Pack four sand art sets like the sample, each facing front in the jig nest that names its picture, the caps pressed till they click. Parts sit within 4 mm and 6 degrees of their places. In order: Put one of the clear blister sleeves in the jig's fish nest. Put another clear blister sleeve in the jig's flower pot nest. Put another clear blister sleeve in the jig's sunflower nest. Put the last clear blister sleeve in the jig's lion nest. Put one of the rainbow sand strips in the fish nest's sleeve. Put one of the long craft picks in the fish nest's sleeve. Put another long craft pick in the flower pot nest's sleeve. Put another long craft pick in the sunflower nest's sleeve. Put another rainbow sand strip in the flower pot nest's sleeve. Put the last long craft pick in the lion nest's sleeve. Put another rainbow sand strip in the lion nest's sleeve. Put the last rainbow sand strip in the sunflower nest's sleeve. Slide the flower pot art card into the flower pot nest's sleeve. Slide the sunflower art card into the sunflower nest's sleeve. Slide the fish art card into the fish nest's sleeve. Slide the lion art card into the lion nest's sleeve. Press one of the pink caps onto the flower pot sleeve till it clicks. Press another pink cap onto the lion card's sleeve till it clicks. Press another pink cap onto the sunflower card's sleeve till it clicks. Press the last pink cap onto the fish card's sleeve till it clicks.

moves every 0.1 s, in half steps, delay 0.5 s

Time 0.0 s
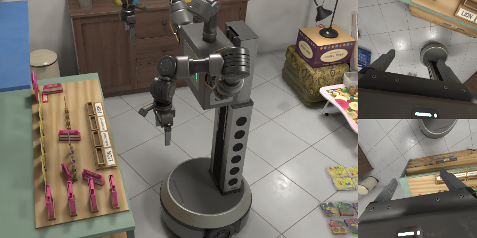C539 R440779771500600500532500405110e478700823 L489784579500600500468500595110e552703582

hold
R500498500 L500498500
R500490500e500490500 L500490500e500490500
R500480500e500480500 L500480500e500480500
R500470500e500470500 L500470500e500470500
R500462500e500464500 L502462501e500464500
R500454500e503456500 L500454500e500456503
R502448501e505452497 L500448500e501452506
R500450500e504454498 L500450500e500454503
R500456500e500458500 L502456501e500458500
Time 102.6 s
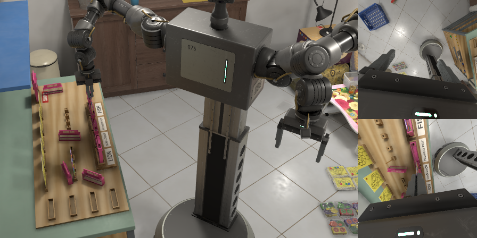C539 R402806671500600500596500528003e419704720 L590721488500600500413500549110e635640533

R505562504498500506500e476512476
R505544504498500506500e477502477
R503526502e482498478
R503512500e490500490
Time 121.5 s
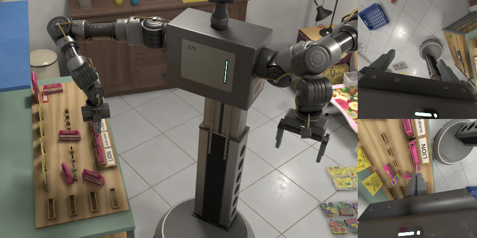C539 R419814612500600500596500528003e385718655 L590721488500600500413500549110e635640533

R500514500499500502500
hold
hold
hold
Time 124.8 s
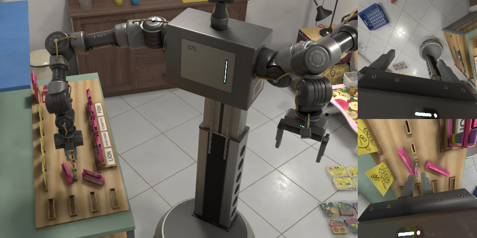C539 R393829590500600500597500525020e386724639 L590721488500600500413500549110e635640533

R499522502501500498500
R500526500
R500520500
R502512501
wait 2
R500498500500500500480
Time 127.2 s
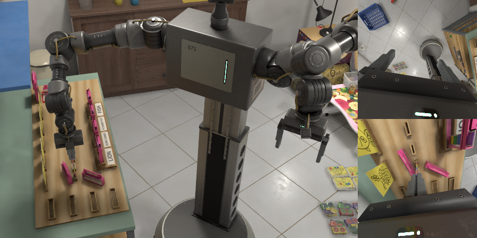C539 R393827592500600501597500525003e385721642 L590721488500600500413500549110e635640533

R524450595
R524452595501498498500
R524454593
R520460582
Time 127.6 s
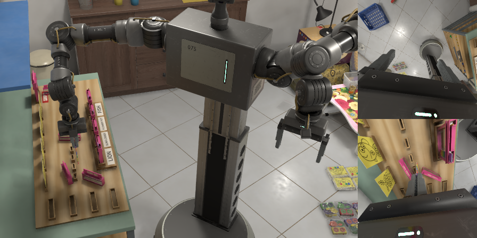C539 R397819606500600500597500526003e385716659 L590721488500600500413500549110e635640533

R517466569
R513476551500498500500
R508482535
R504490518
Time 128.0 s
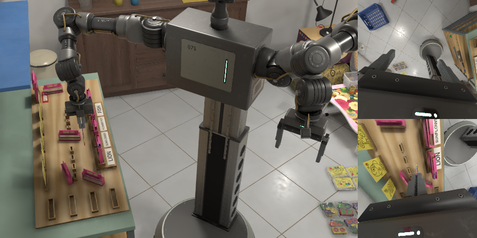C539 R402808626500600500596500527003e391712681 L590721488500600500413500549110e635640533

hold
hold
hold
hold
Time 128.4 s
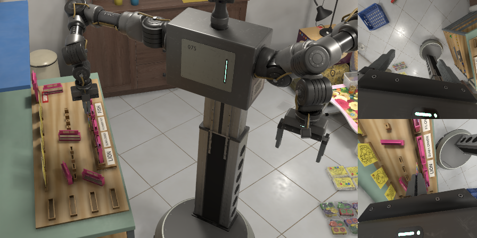C539 R405802639500600500596500527003e398711695 L590721489500600500413500549110e635640533

hold
hold
hold
R506500502
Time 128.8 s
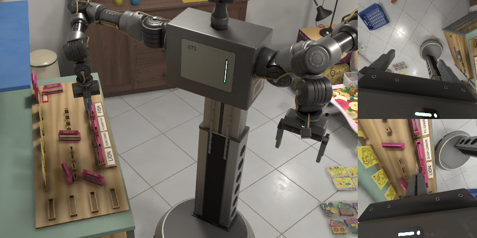C539 R405801640500600500596500528003e398711696 L590721488500600500413500549110e635640533

R513502503
R519502505
R519502505
R518504506
R516508505
R510518503
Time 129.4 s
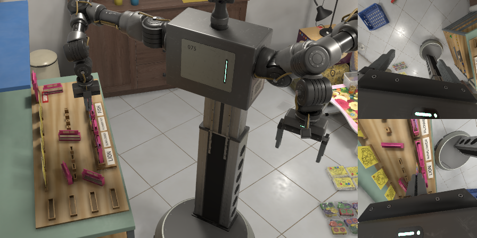C539 R406801640500600500596500527003e398711696 L589721488500600500413500549110e635640533

R504526501
R499520502
hold
R500500500
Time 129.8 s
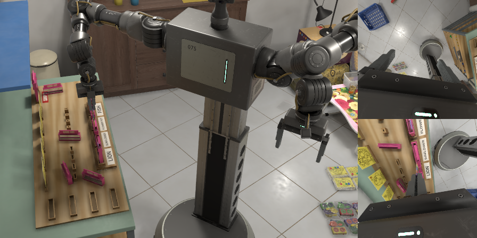C539 R410802641500600500596500527003e398711696 L590721488500600500413500549110e635640533

hold
hold
hold
hold
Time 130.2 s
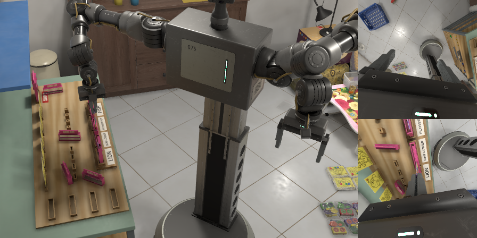C539 R410806642500600500596500528003e398711695 L589721488500600500413500549110e635640533

R500500497
hold
hold
hold
R500522500
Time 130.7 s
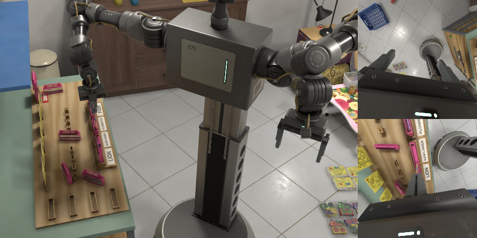C539 R411806642500600500596500528003e398711695 L590721488500600500413500549110e635640533

R500546500
R500568500
R499576502
R500574503499500502500
R505564504499500504500
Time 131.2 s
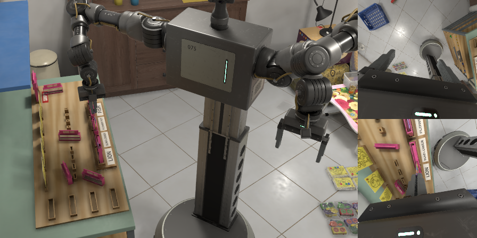C539 R411806641500600500596500528003e398711695 L590721488500600500413500549110e635640533

R506546502499500504500
R503526502
R502512501
hold
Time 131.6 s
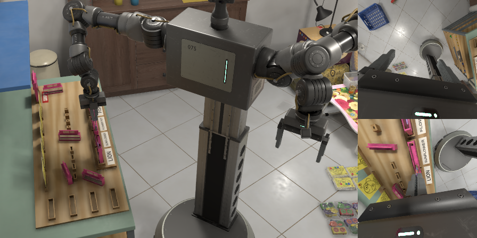C539 R411821642500600501596499528003e394714687 L589721488500600500413500549110e635640533

hold
hold
hold
hold
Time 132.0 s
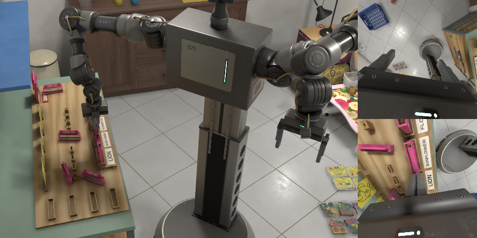C539 R411829642498600500596502527003e392717683 L590721488500600500413500549110e635640533

R502500501
hold
hold
hold
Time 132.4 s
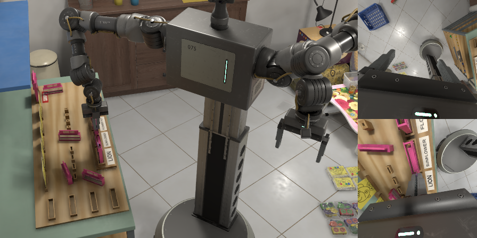C539 R411829642498600500596502527003e392717683 L590721488500600500413500549110e635640533

R500500500500500500517
hold
hold
hold
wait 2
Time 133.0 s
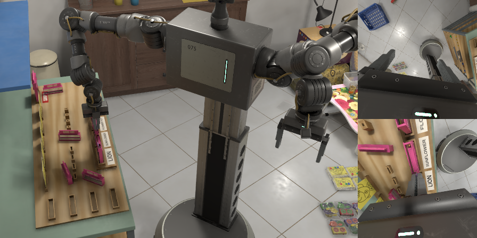C539 R411829642498600500596502527003e392717683 L590721488500600500413500549110e635640533

R500492500
R500476500
R500468500
R500470500
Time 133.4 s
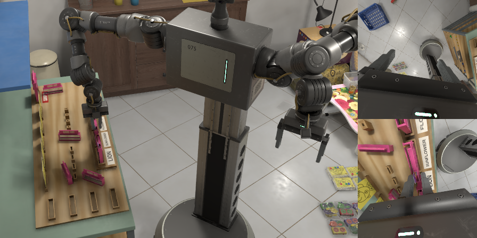C539 R411829642498600500596502527020e392717683 L590721488500600500413500549110e635640533

R502476501
R500478500
R498486499
R500500500
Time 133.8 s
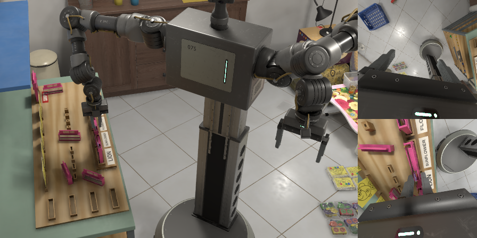C539 R411826642498600500596502527020e393716685 L589721488500600500413500549110e635640533

R500508500
hold
hold
hold
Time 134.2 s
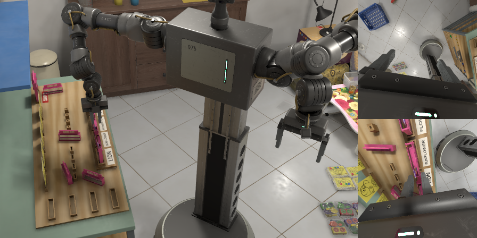C539 R411821642498600500596502527020e394714688 L590721488500600500413500549110e635640533

B499500495
B497500482
R500500503 B493500463
R501500506499502502500 L498498503 B490500446
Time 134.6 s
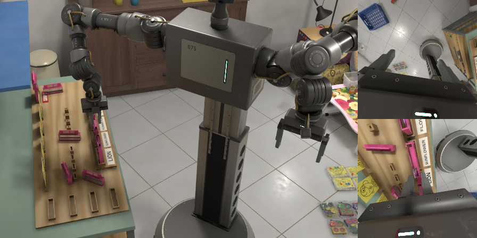C539 R411822642498600500596502527020e394714687 L590721488500600500413500549110e635640533

L496496505 B489501435
L496496505 B488501432
B488501437
L501502498 B491501448
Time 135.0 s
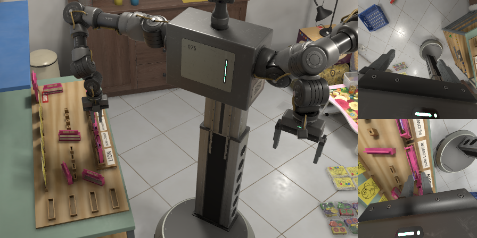C539 R412822646498600500597502525020e395714690 L586722487500600500414499551110e633640532

B494500465
B497500486
R499500494 L504502495
R498500496
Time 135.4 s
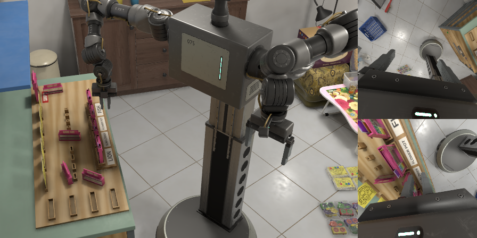C539 R420822677497600500600503505020e414714724 L560721488500600500425500566110e614640520

hold
hold
hold
hold
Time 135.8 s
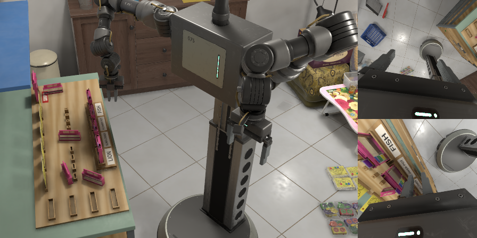C539 R425822685497600500600503498020e421714734 L552721488500600500430500571110e608640517

hold
hold
R496498489500496500540
R490498480500490503540
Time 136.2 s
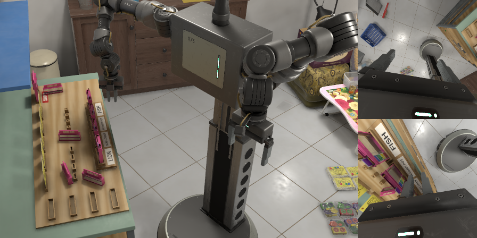C539 R424822685497600500600503499020e421714734 L553721488500600500430500571110e608640518

R482498468499482504540
R478496457499478504540
R472494445501470506540
R467494436501466508540
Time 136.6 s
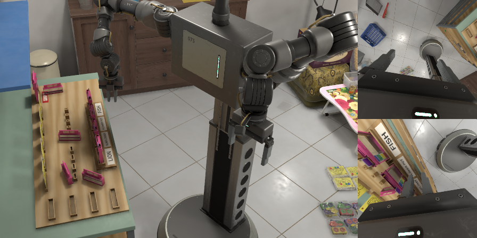C539 R424822684497600500600503500020e420714733 L553721488500600500430500571110e609640518

R465494432501464508529
R466494430501464508500
R465492432501464508500
R463494433503464510500e467502436
